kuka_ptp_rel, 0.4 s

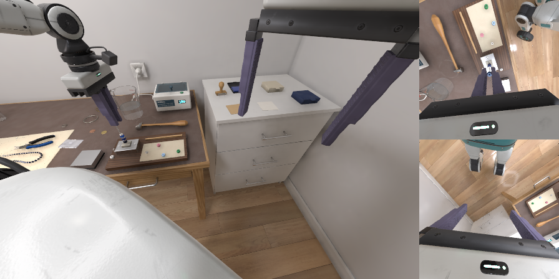R joints 134 2 -96 75 -46 97 -106, 369 51 309, 0 0 -100, 0 100 0, 128. L joints 23 128 -32 107 122 -78 118, 287 534 164, -1 0 -100, -84 -54 0, 14. Torso joints 227. Camera 138 46 450, 60 40 -69, 55 -83 0

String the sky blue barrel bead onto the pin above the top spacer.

L: PTP_REL {A1 -0.10, A2 -0.34, A3 -0.47, A4 0.42, A5 -0.47, A6 0.70, A7 0.32}
L: GRIP(8.9)
